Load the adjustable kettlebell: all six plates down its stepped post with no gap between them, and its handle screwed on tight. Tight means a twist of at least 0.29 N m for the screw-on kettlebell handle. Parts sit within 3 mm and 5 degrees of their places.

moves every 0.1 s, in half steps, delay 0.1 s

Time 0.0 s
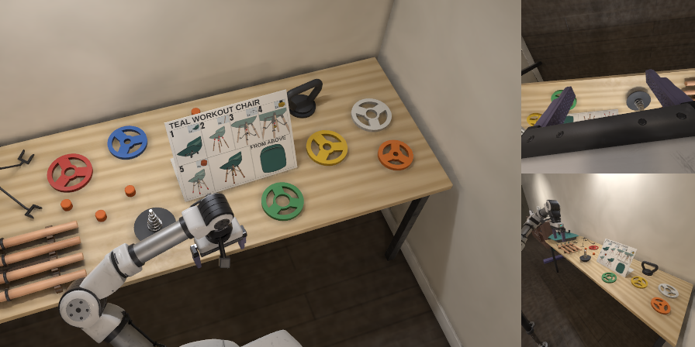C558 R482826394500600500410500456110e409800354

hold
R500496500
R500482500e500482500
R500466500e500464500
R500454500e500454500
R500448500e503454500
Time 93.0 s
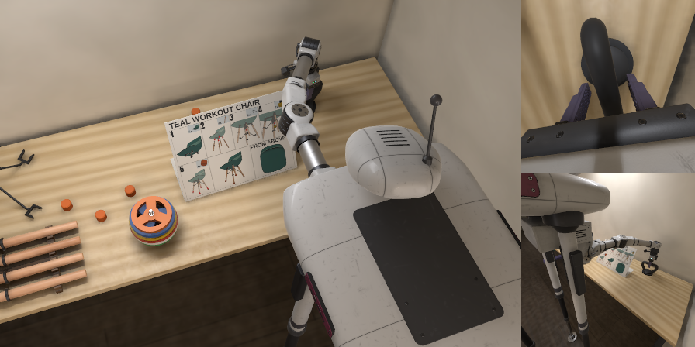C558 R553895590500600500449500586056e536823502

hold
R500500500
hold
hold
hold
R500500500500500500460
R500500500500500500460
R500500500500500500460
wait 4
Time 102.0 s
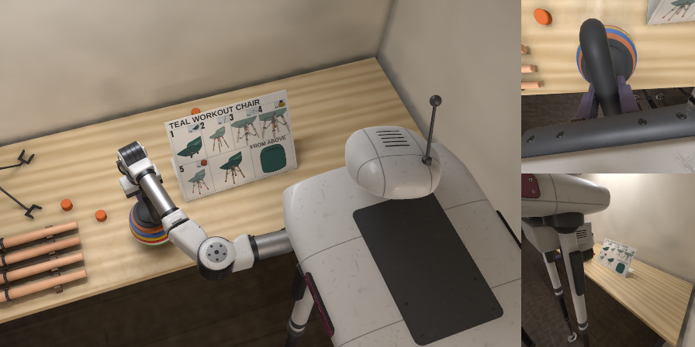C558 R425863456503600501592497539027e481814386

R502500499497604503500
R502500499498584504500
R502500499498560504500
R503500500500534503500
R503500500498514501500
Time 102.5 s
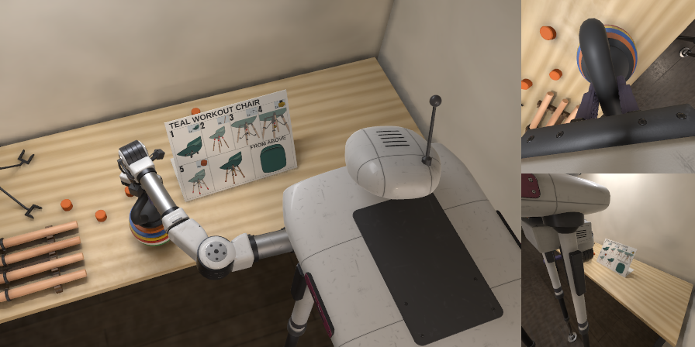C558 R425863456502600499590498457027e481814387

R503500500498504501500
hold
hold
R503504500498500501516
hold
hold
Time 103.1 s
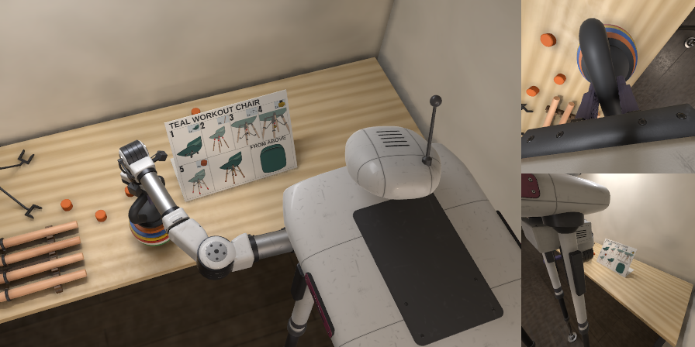C558 R425863456501600499587498451027e481814387

hold
hold
hold
R500490500
R500474500501500502500
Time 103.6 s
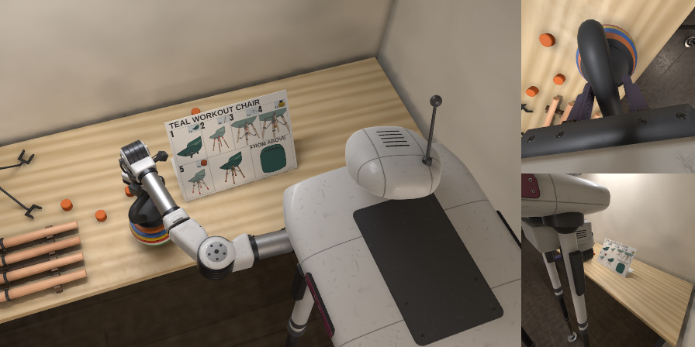C558 R426863456501600498587498451043e481814387

R500454500
R500438500501500502500
R501440502501500502500
R501456502501500502500
R500474500
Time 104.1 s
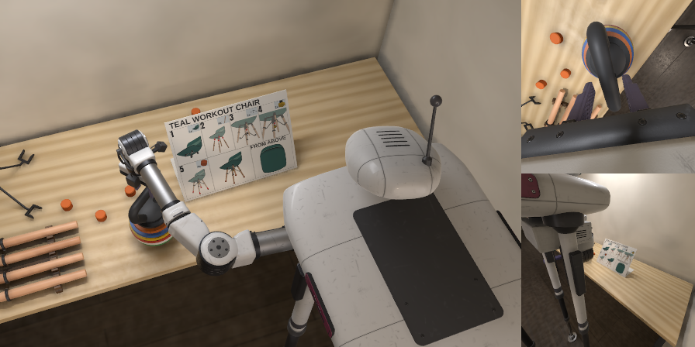C558 R426850456499600499587500451043e481808387

hold
hold
hold
R511498498502500499460
R524498495502500499460
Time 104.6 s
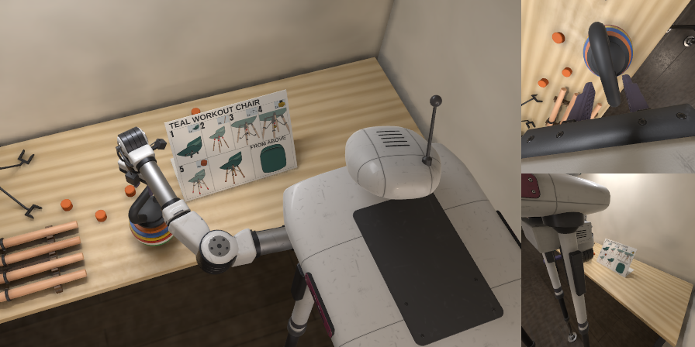C558 R426848456499600500587500451043e482806387

R539500493502500499460
R546506489e517484464
R538514486499500498466e517484467
R524524482
R504536478
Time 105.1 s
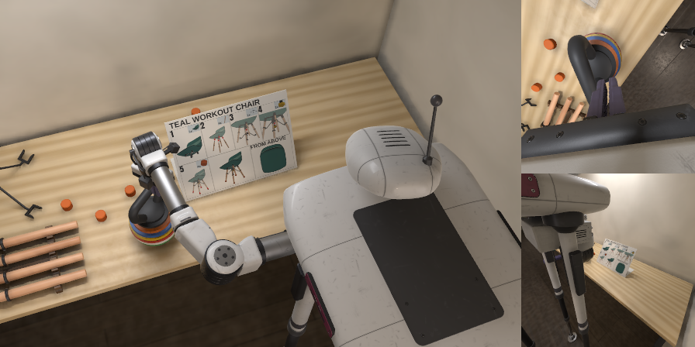C558 R436850453500600500587500451000e485804380

R488542471
R478538469500498500500
R471530472500494500500
R465518478500494500500
R460508484500494500500
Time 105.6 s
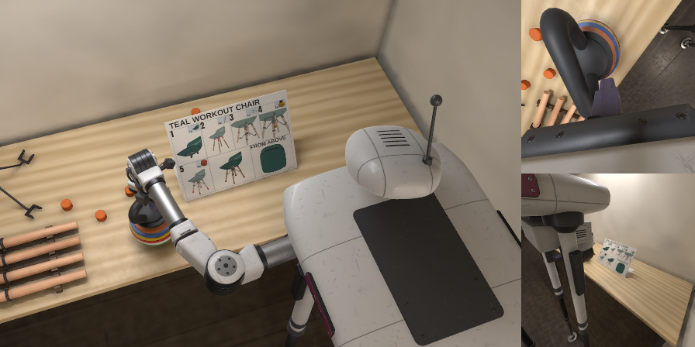C558 R431859446500600500589500454000e486809375

R452502494500494500500
R447500506500492500500
R443500523500492503500
R446498542500494503500
R463498564501494502500
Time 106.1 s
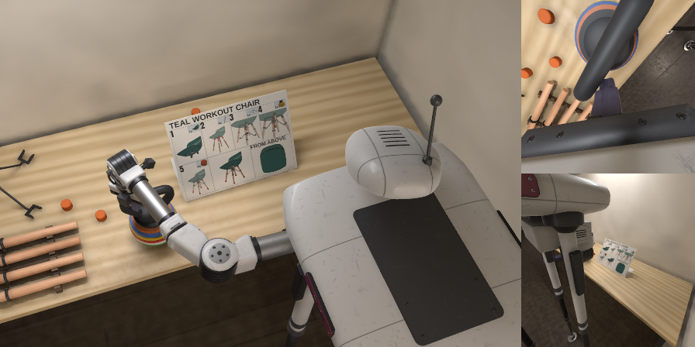C558 R417860448500600500591500459000e482810383

R484498580500494500500
R516500579500494500500
R545500570501494502500
R566500543501494502500
R580500516500494500500
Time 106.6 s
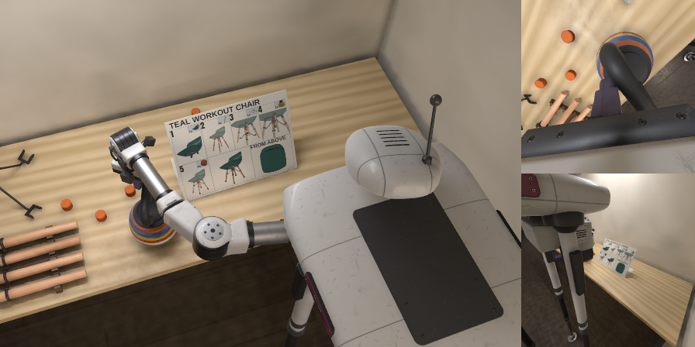C558 R420860466500600500594500465000e478809398

R578500480500492500500
R568500454500492500500
R540500431502494499500
R511502419500494497500
R479502421500492497500
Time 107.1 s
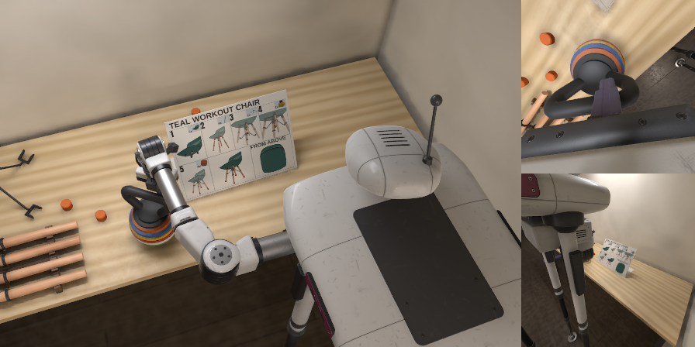C558 R436859457499600501596501470000e483809382

R451500434499492498500
R429500461499494498500
R417500490500494500500
R422500526498494501500
R438498554498494501500
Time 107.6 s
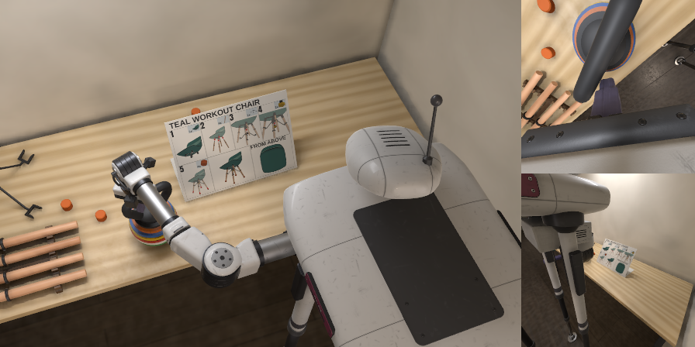C558 R420860446501600501597500477000e484809380

R466498574500494503500
R494500582500494503500
R527500577501494502500
R557500562500494500500
R576500532500494500500
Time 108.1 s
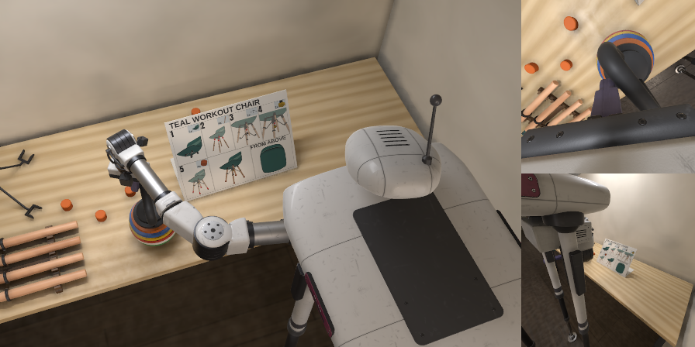C558 R418860464500600500598500483000e478809398

R582500503500492500500
R574500470502492499500e519508430
R557500443502494499500e524510424
R528502423500494497500e528504425
R499500416499494498500
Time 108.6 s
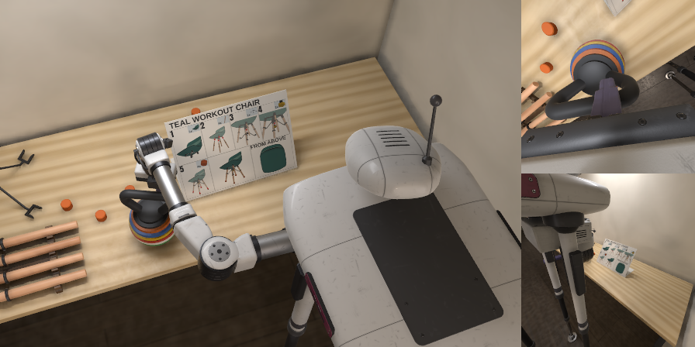C558 R436860459499600501599501489000e482809384

R466500424499492498500
R439500445500492500500
R422500475500494500500
R419500504500494500500
R429500538500494500500
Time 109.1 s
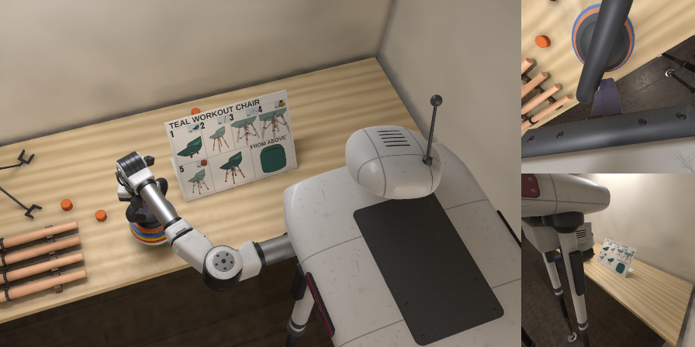C558 R423860445500600501600500495000e485809378

R446498563498494501500
R476498579500494503500
R508500583500494503500
R542500570498494501500
R566500551500494500500
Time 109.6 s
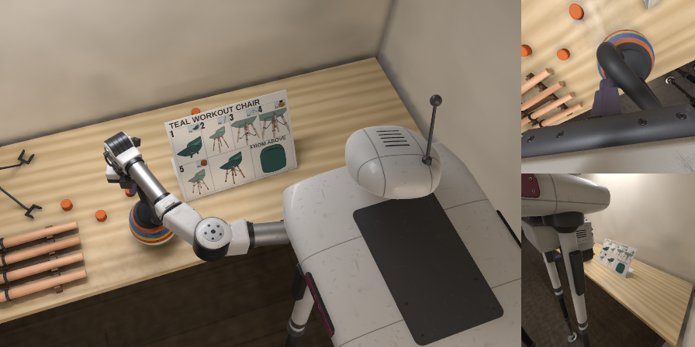C558 R416860463500600500600500501000e478809397

R578500520503492500500
R582500490502492499500
R567500455500494500500
R547500432500494500500
R516500420500494497500
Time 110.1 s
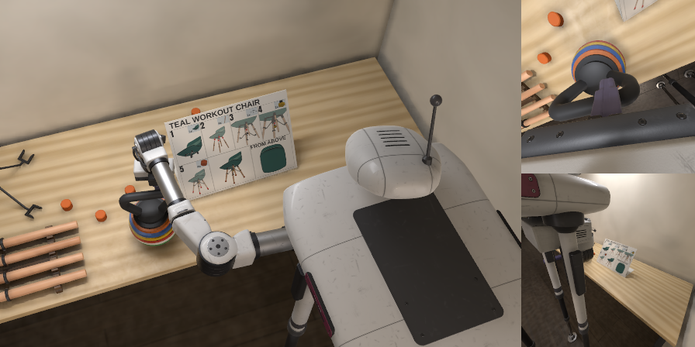C558 R435860461499600500600501507000e481808387

R485500418500494497500
R452500433499492498500
R431500454499492498500
R420500487500494500500
R421500518500494500500
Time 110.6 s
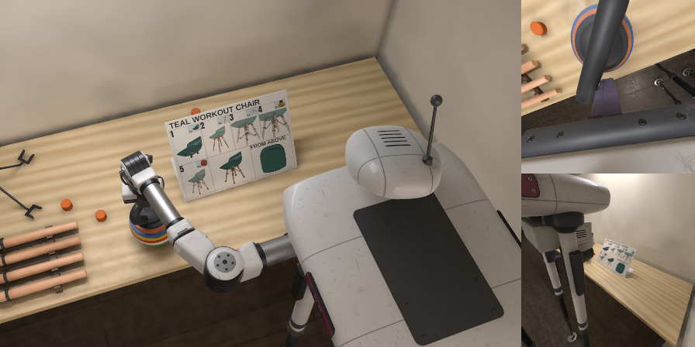C558 R425860445500600500599499514000e485808377

R437500549498494501500
R458500571500494503500
R485498574500494503500
R505500564501492502500
R515500545501494502500
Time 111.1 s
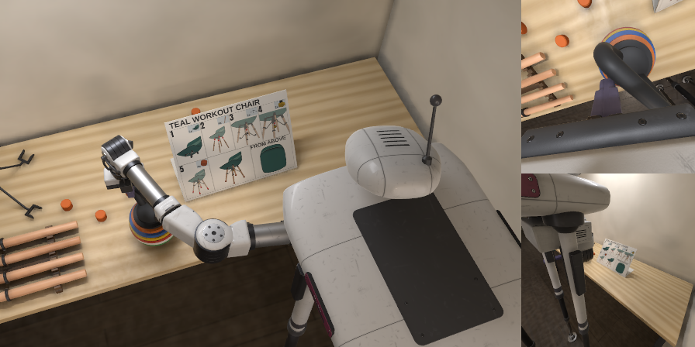C558 R414860459501600500598500519000e479809395

R515498527500494500500
R508486512
R500472500
R498456491
R503450485
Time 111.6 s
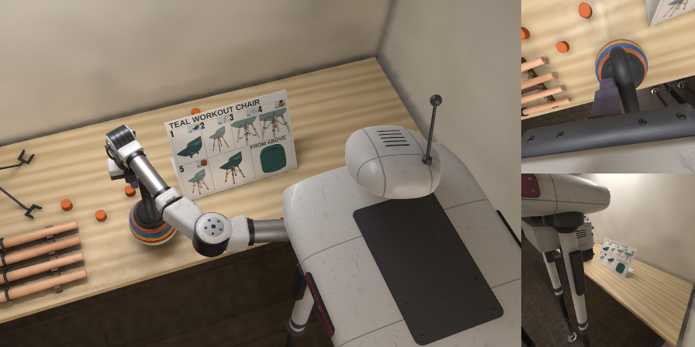C558 R416856464500600500597500523000e478807399

R519460476
R536472471e512492455
R542484472
R537494476
R522500486
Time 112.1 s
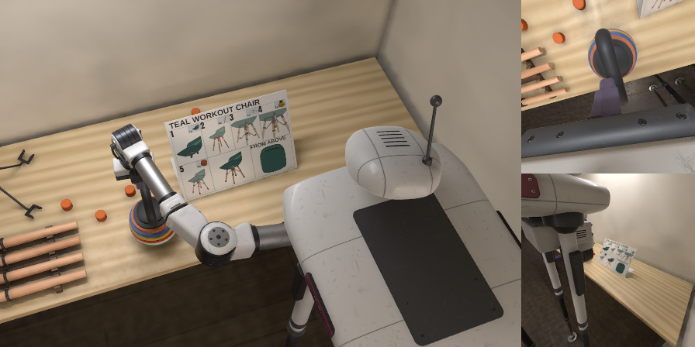C558 R423847457500600500597500523000e481803391

hold
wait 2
R500500500
R500500500500500500540
R500500500500500500540
R500500500500500500540
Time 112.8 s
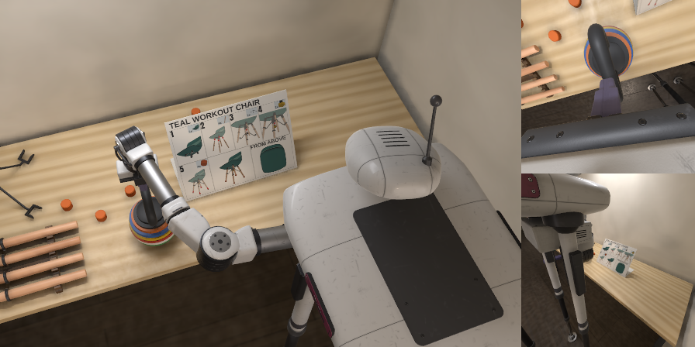C558 R425847456500600500597500523000e482803388

R500500500500500500540
R500500500500500500537
hold
hold
hold
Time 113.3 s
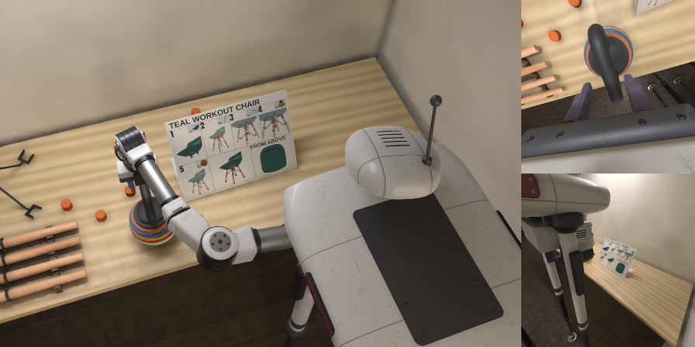C558 R425847456500600500597500523050e482803388

hold
R499508498500496500500
R499518498500490500500
R499536498500490500500
R500552500500492500500
R502558499
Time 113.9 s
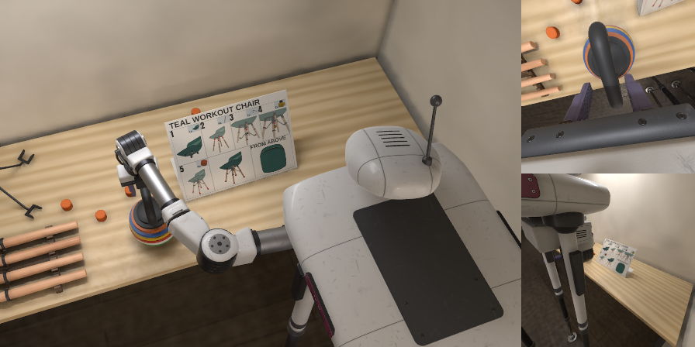C558 R425853456500600500596500529050e482805387

R500556500
R500542500
R500530500
hold
R500504500
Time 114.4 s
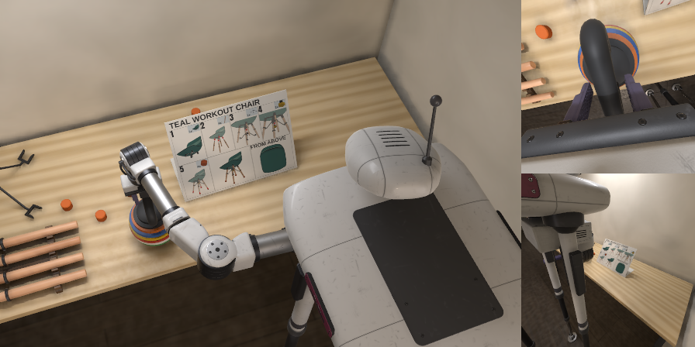C558 R425865456500600500595500530050e481811386

R500500500
hold
R500500500500500500460
R500500500500500500460
R500500500500500500460
hold
R500500500500500500460
R500500500500500500469
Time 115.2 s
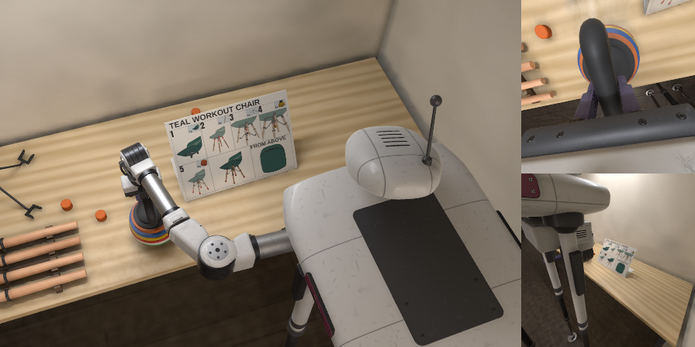C558 R425865456500600500595500530028e481811386

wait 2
R500500500500504500500
R500500500500522500500
R500500500500544500500
R500500500500566500500
R500500500498584501500
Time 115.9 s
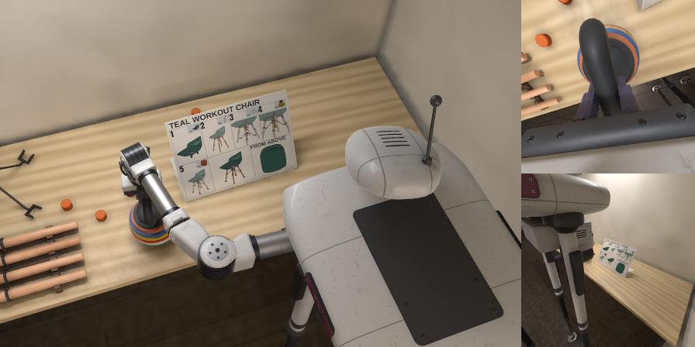C558 R425865456500600500599500513027e481811386

R500498500498596501500
R500498500498604501500
R500498500498606501500
R500498500498602501500
R500498500498580501500
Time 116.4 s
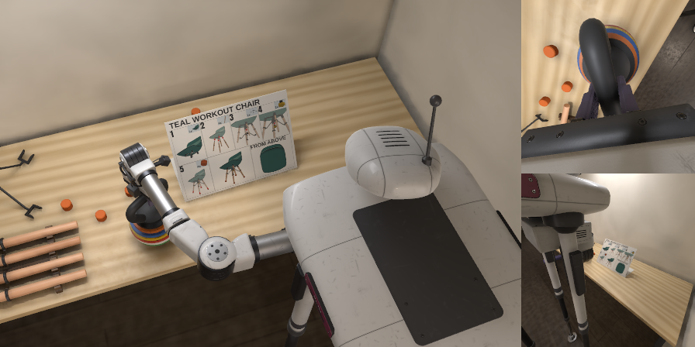C558 R425865456501600501571500430027e481813385

R500498500498556501500
R499498498498542501500
R499498498497536503500
R499498498498534504500
R500498500500532503500
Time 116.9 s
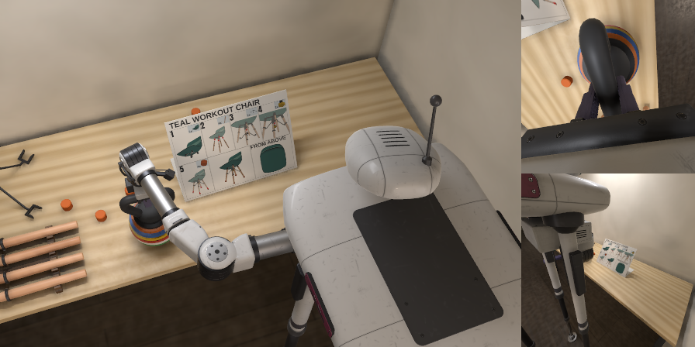C558 R425865456501600501524500403027e481813386

R500498500498524501500
R500498500498516501500
hold
hold
hold
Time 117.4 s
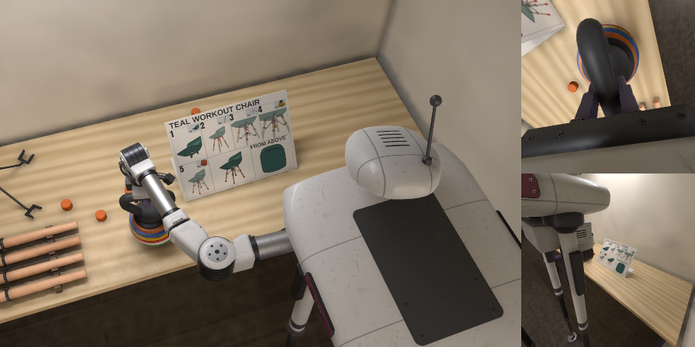C558 R425865456500600500510500400028e481813386

hold
hold
R502496499
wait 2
R502496499500508500540
R502494499500508500540
R502492499500508500540
R502490499500508500540
R500484500500504500540
R498470501500502500540
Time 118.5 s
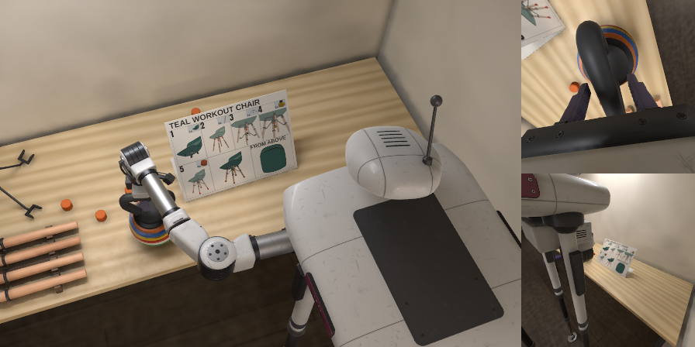C558 R425863456500600500507500400065e481812385

R500446500500502500538
R504430499
R522426494
R542434487
R565454478
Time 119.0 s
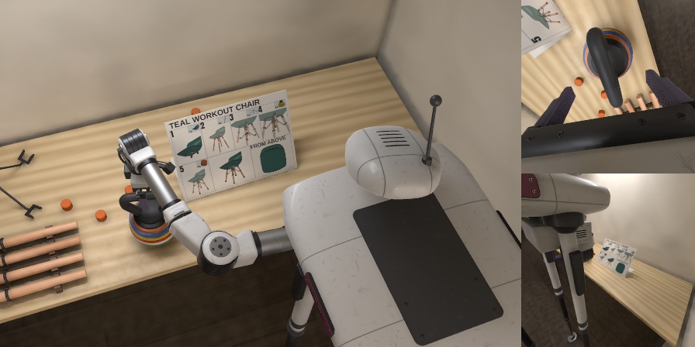C558 R428847455500600500506500400110e482805386

R583476473e534466441
R584490472e537468442
R576492474
R554494483
R533496490
